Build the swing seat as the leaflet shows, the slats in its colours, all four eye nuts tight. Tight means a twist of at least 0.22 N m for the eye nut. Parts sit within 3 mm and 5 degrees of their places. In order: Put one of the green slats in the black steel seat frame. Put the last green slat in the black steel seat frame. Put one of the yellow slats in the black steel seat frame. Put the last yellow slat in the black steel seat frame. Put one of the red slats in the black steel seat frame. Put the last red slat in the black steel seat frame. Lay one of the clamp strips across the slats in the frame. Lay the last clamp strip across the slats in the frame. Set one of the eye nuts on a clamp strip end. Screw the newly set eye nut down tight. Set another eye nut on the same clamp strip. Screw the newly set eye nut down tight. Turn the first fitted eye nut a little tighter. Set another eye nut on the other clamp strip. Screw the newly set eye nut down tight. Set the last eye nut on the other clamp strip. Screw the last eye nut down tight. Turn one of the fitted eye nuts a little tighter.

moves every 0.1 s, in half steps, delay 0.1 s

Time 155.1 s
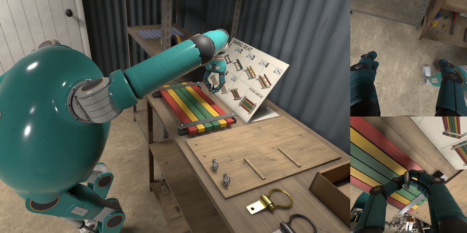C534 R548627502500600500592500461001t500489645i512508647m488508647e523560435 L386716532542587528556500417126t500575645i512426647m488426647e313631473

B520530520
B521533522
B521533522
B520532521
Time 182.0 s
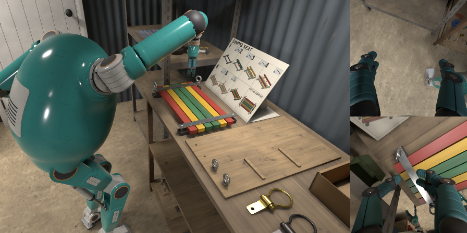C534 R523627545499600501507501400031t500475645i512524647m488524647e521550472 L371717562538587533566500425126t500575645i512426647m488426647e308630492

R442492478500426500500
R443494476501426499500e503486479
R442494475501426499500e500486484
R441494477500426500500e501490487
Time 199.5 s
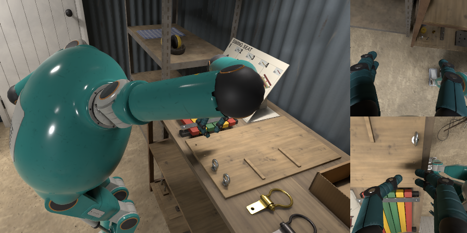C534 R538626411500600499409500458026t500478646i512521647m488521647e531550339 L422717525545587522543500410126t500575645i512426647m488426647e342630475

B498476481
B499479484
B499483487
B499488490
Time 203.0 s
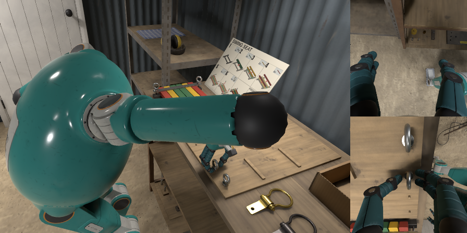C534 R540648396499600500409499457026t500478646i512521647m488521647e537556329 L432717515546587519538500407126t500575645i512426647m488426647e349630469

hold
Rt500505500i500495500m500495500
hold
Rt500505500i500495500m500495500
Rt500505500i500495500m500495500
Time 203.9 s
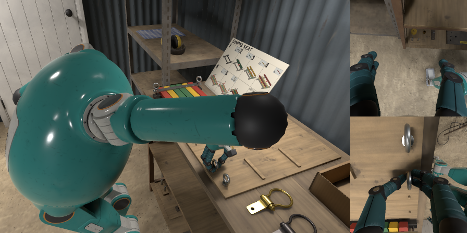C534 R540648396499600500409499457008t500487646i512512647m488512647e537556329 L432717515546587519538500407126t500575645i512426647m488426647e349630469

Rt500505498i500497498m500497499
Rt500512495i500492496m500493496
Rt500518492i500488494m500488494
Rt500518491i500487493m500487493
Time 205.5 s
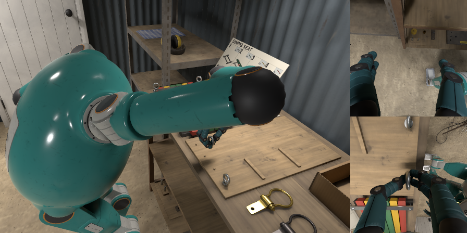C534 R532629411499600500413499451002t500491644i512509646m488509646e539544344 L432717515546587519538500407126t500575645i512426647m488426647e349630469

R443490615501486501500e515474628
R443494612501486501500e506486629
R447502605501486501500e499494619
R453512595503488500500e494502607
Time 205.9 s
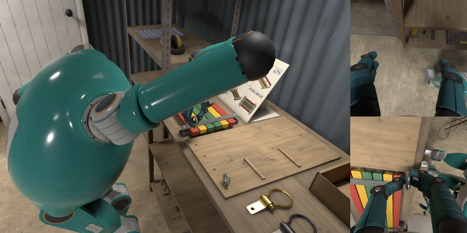C534 R520628436499600499419499442002t500491644i512509646m488509646e540540373 L432717515546587519538500407126t500575645i512426647m488426647e349630469

R468524566503492500500e495510578
R485540529501494501500
R498538506
R500520500
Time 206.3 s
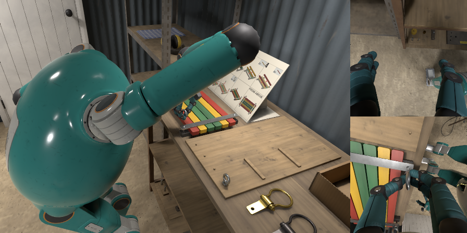C534 R514634447499600499422499437002t500491644i512509646m488509646e540543385 L432717515546587519538500407126t500575645i512426647m488426647e349630469

R500502500501500499500
hold
hold
R501500499
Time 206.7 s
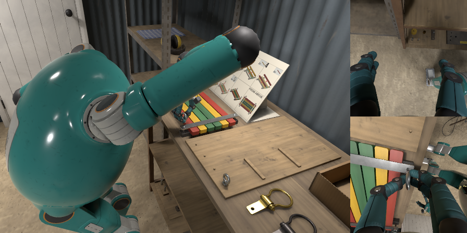C534 R514635447499600500422499437002t500491644i512509646m488509646e540543385 L432717515546587519538500407126t500575645i512426647m488426647e349630469

hold
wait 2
R501502501
R503506500
R504510498499500499500
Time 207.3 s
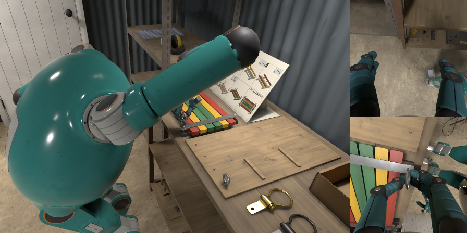C534 R514636447499600500422499437002t500491644i512509646m488509646e541544385 L432717515546587519538500407126t500575645i512426647m488426647e349630469

R504510498
R503510500
R503510500
R500510500
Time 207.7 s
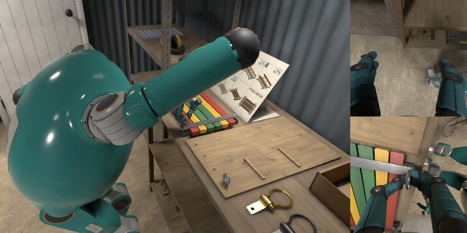C534 R515638447500600499422499437002t500491644i512509646m488509646e541545385 L432717515546587519538500407126t500575645i512426647m488426647e349630469

R500510500
R500508500
R500496503
hold
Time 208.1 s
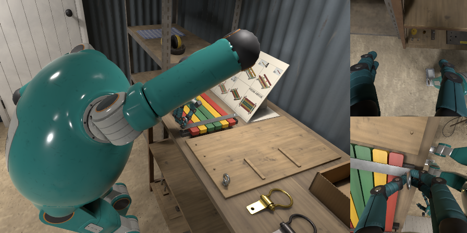C534 R515639446500600499422499437001t500491644i512510647m488510646e541545386 L432717515546587519538500407126t500575645i512426647m488426647e349630469

Rt500516492i500486493m500486494
hold
hold
hold
R500500503500546500500
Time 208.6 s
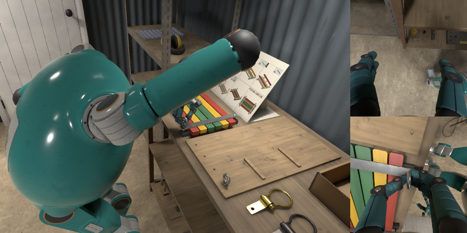C534 R515639447500600499422499437001t500491644i512510647m488510646e541545386 L432717515546587519538500407126t500575645i512426647m488426647e349630469

R502504504500592500500
R503504503501610501500e482476511
R503502503501612501500
R503502503501612501500
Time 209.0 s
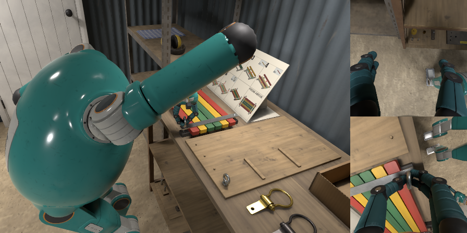C534 R515639446500600499400500507001t500492644i512511647m488510647e538540387 L432717515546587519538500407126t500575645i512426647m488426647e349630469

R503502503500604500500
R503498503500566500500
R504494504501526501500
R504492504
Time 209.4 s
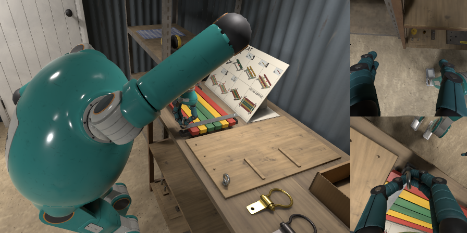C534 R515639446500600499416500554002t500492644i512510647m488510647e535537389 L432717515546587519538500407126t500575645i512426647m488426647e349630469

R503490503
R502492504501500499500
R503496503i500485493m500484492
Ri500486494m500486493
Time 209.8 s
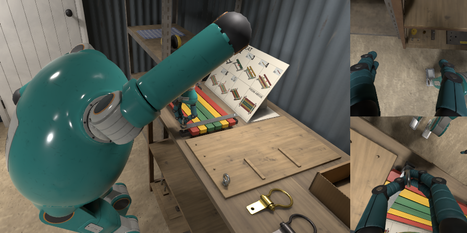C534 R515638447500600500416500555000t500496642i512509646m488509647e535537388 L432717515546587519538500407126t500575645i512426647m488426647e349630469

hold
hold
R503496500
R503494500
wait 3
R500500500
hold
hold
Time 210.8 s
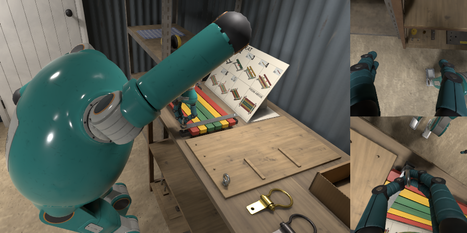C534 R515638447500600500416500555000t500496642i512508646m488509646e535536388 L432717515546587519538500407126t500575645i512426647m488426647e349630469

hold
R503498500t500507497i500492497m500492497
R503496500499500499500t500501499i500499499m500499499
R503496500497500497500t500499500i500501500m500501500
R503496500497500495500t500497500i500502500m500502500
R500498500495500490500t500496500i500503499m500503499
R496500502489500485500t500493500i500506499m500505499
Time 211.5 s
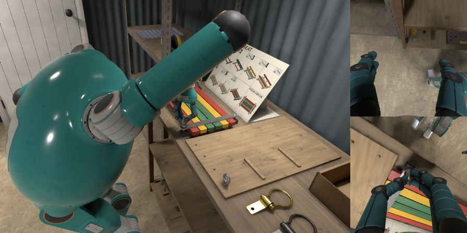C534 R516637447503600498416504555001t500493643i512511647m488512647e533535391 L432717515546587519538500407126t500575645i512426647m488426647e349630469

R493502502486500482500t500483502i500515500m500515499
R493502502486498482500t500481503i500516501m500516501
R489500501491482486500t500485502m500512501
R484500500495466490500t500491501
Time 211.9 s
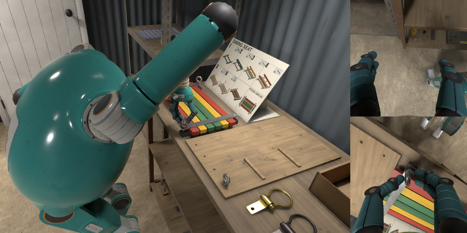C534 R515638447516598489417519552032t500476645i512525647m488526647e527532399 L432717515546587519538500407126t500575645i512426647m488426647e349630469

R481500497497452495500
R481500494499448499500
R481500488500466500500
R478500486e502500494
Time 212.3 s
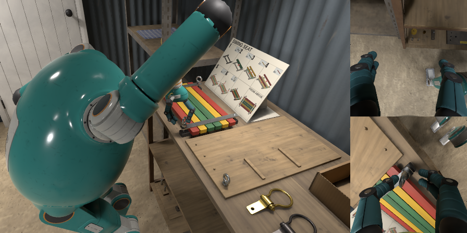C534 R511638446522597494405523521041t500470645i512529647m488529647e526531399 L432717515546587519538500407126t500575645i512426647m488426647e349630469

R475500492e504506501
R473502497e505508507
R471500506e497506516
R474500514t500505500
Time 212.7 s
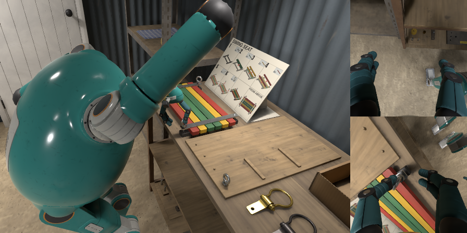C534 R506638444522597494404523519045t500466646i512529647m488529647e526533401 L432717515546587519538500407126t500575645i512426647m488426647e349630469

R482500524t500505499
R490500529t500505499
R503500530t500503499
R513500528
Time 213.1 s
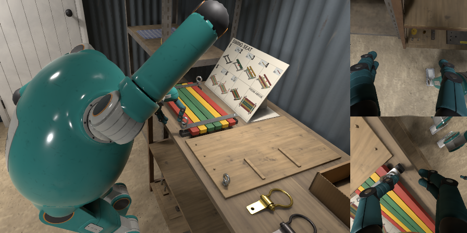C534 R503638448522597494404523519040t500472645i512529647m488529647e525534405 L432717515546587519538500407126t500575645i512426647m488426647e349630469

R521500519
R526502510t500497501
R530502500t500494502
R529502491t500492502
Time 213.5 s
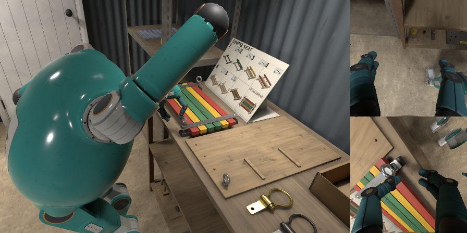C534 R506638452522597494404522519035t500477644i512529647m488529647e526535404 L432717515546587519538500407126t500575645i512426647m488426647e349630469

R524502482t500491502
R517502475t500491502
R510502471t500492502
R500502470t500494501
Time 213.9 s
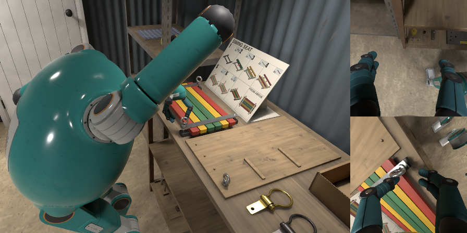C534 R511638449522597495404522518042t500470646i512529647m488529647e529535400 L432717515546587519538500407126t500575645i512426647m488426647e349630469

R490500472
R482500478
R485500487t500502499
Rt500505499
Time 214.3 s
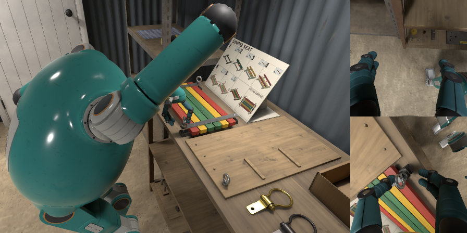C534 R509638444522597494404523519049t500463647i512529647m488529647e528534398 L432717515546587519538500407126t500575645i512426647m488426647e349630469

Rt500506499
Rt500507499
Rt500508499
Rt500508499
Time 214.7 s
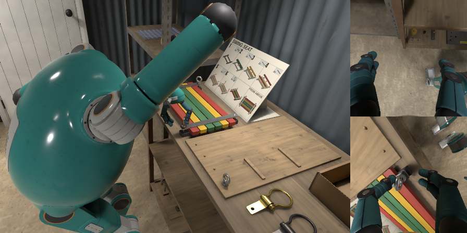C534 R509638444522597494404523519046t500465646i512529647m488529647e528534398 L432717515546587519538500407126t500575645i512426647m488426647e349630469

Rt500508499
Rt500507498
hold
Rt500506498
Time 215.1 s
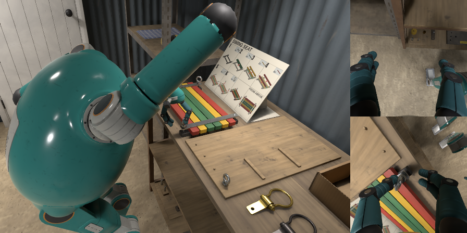C534 R509638444522597494404523519042t500470645i512529647m488529647e528534398 L432717515546587519538500407126t500575645i512426647m488426647e349630469

hold
Rt500504499
hold
hold
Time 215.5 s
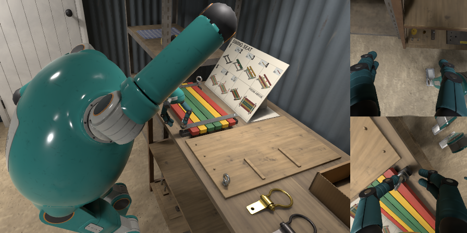C534 R509638444522597494404522519041t500471645i512529647m488529647e528534398 L432717515546587519538500407126t500575645i512426647m488426647e349630469

R487500502
R476500503t500503500
R472500507
R475500516
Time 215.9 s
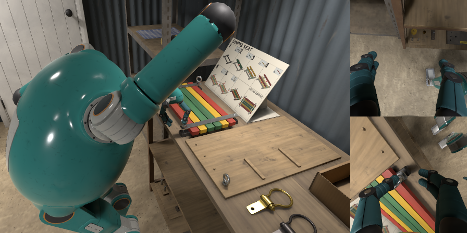C534 R506638444522597494404523519041t500470645i512529647m488529647e527533401 L432717515546587519538500407126t500575645i512426647m488426647e349630469

R483500525
R492500527t500502500
R503500527t500499500e492502515
R513500525
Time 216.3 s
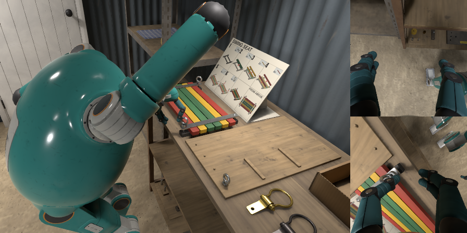C534 R503638449522597494404523519037t500474645i512529647m488529647e525534405 L432717515546587519538500407126t500575645i512426647m488426647e349630469

R519500517t500496501
R526502510t500494501
R530502500t500492502
R532504488t500490502
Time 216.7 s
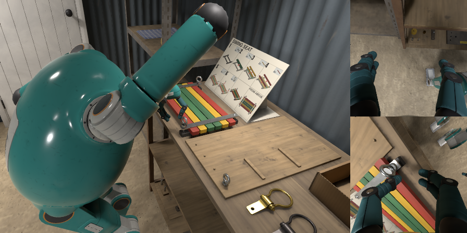C534 R506638453522597495404522519034t500477644i512529647m488529647e526535405 L432717515546587519538500407126t500575645i512426647m488426647e349630469

R527504476t500488502
R518504468t500489502
R507502468t500493501
R497502470
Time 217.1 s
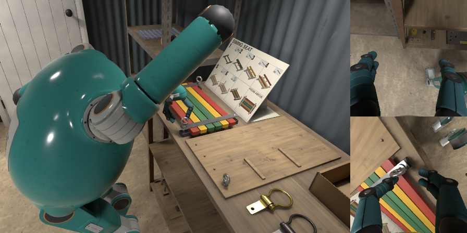C534 R511638449522597495404522518044t500468646i512529647m488529647e529535400 L432717515546587519538500407126t500575645i512426647m488426647e349630469

R489500474
R482500478t500501500
R475500486t500504500
R471500496t500506500
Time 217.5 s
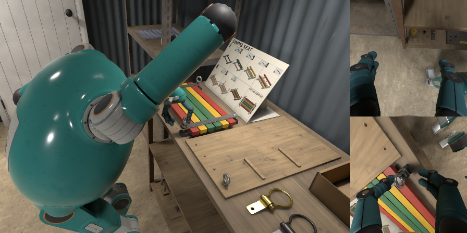C534 R508638444522597494404523519050t500462646i512529647m488529647e528534399 L432717515546587519538500407126t500575645i512426647m488426647e349630469

R472502507t500508499
R474502514t500509499
R482500524t500510499
R492498530t500509499
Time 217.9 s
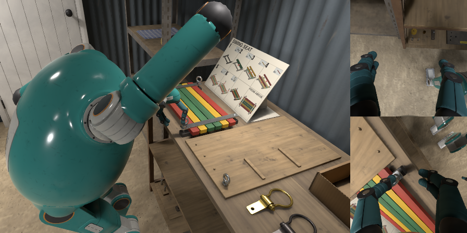C534 R503639446522597494404523519044t500467646i512529647m488529647e525534404 L432717515546587519538500407126t500575645i512426647m488426647e349630469

R504500528t500505499
R513500525
R519502514t500498500
R526502507
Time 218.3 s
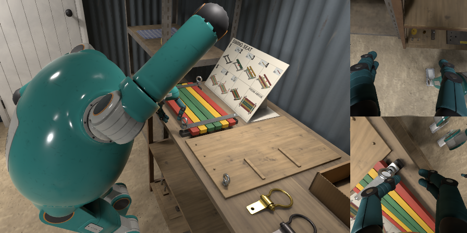C534 R504638452522597494404522519035t500476644i512529647m488529647e526536406 L432717515546587519538500407126t500575645i512426647m488426647e349630469

R531502498t500493501
R530502487t500490502
R524502476t500488502e509494478
R515502465t500488502e506490478
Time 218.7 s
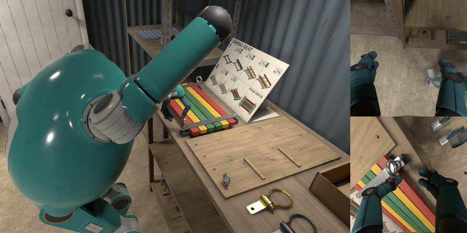C534 R510638452522597495404522518037t500474644i512529647m488529647e528536402 L432717515546587519538500407126t500575645i512426647m488426647e349630469

R504502466
R495502469t500494501
R487502475t500497501
R479500479t500501500
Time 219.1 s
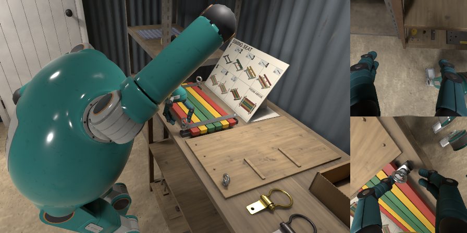C534 R510639446522597495404522518048t500463646i512529647m488529647e529534399 L432717515546587519538500407126t500575645i512426647m488426647e349630469

R472500489t500504500
R470500498t500506500
R471500509t500508499
R474500517t500510499
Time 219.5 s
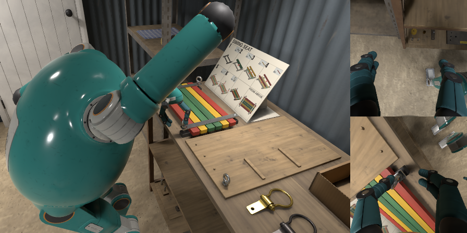C534 R506639444522597494404523519050t500462647i512529647m488529647e526533402 L432717515546587519538500407126t500575645i512426647m488426647e350630469

R483500525t500511498
R495500530t500509499
R506500527t500504499
R515500522t500501500
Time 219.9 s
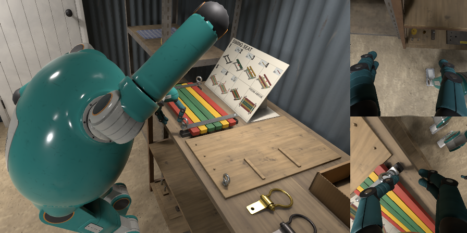C534 R503639449522597494404523519039t500473645i512529647m488529647e525535406 L432717515546587519538500407126t500575645i512426647m488426647e349630469

R521502513t500497500
R524502506t500495501
R527502497t500494501
R525500487t500495501
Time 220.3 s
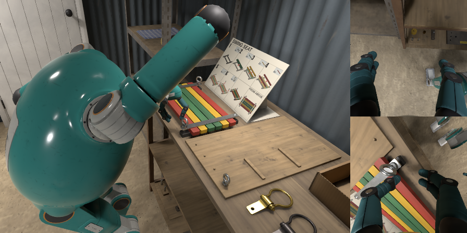C534 R507639452522597494404522519040t500472645i512529647m488529647e527536404 L432717515546587519538500407126t500575645i512426647m488426647e349630469

R517500481t500498500
R511500478
R506500484t500501500
hold
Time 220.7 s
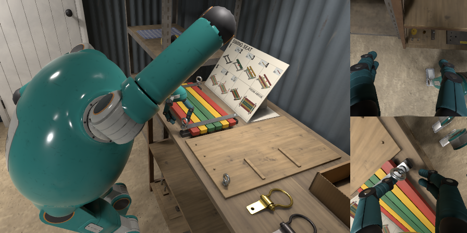C534 R511639448522597494404522519042t500469645i512529647m488529647e529536400 L432717515546587519538500407126t500575645i512426647m488426647e349630469

hold
hold
hold
R500494497t500505500i500495500m500494500
R500486497499500499500
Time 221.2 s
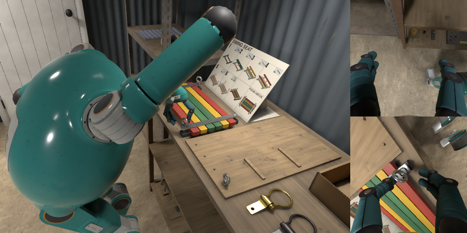C534 R511639448522597494404522519040t500470646i512528647m488528647e529536400 L432717515546587519538500407126t500575645i512426647m488426647e349630469

R500472497t500505500i500495500m500494500
R502462491500500500500t500506500i500496500m500496500
R519466458500490503500t500505498i500497499m500497499e510480437
R539478423500480506500t500515495i500489497m500488497e529488395
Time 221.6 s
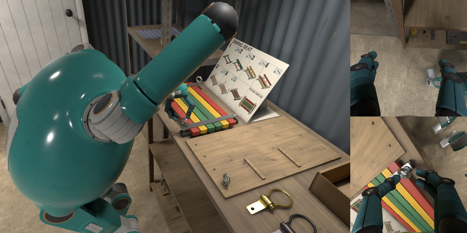C534 R513632444522597495404522515029t500476646i512522646m488522647e530532392 L432717515546587519538500407126t500575645i512426647m488426647e349630469

R555484399499476510500t500523491i500482494m500482494e538502360
R560486390501474511500t500498502i500501501m500502501e530514340
R560488387499472510500t500490504e517528333
R558490386498472509500e500538334
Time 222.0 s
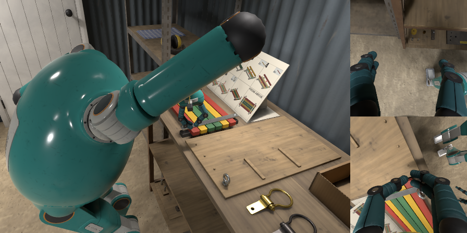C534 R525629421514599499401514496017t500483644i512517645m488517646e536535358 L432717515546587519538500407126t500575645i512426647m488426647e349630469

R560494385496474510500e490560336
R560498385496474510500e477570346
R560504385495474509500
R559506389495474509500
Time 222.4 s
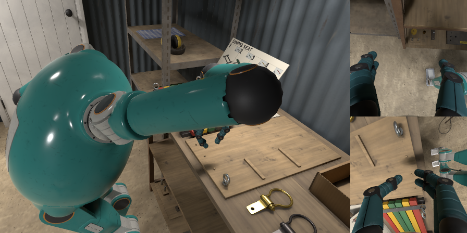C534 R538628397506600500403506476025t500478645i512520647m488521647e531549324 L432717515546587519538500407126t500575645i512426647m488426647e349630469

R551514401495476509500
R542520420496480507500
R527534452496486504500
R512542481
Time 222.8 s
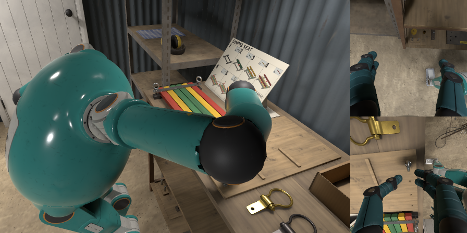C534 R547633380500600499408500461025t500478645i512520647m488521647e523558311 L432717515546587519538500407126t500575645i512426647m488426647e349630469

R503530497499498499500
hold
hold
R500498503500500500500
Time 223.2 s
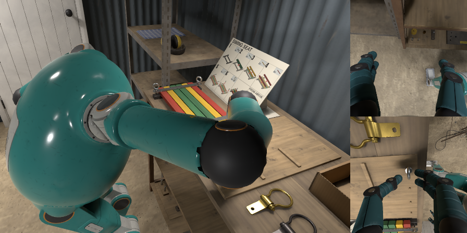C534 R547636379500600498408500461025t500478645i512520647m488521647e524558311 L432717515546587519538500407126t500575645i512426647m488426647e349630469

hold
R500500500
hold
hold
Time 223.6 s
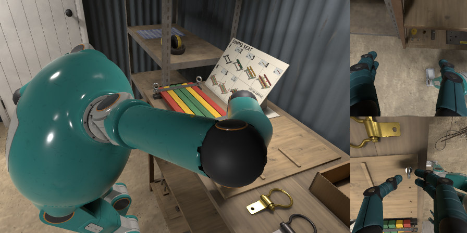C534 R547636380500600498408500460025t500478645i512520647m488521647e524558311 L432717515546587519538500407126t500575645i512426647m488426647e349630469

hold
R500520500501498501500
R499538501504496501500
R499540501503496500500
R500534500e508496509
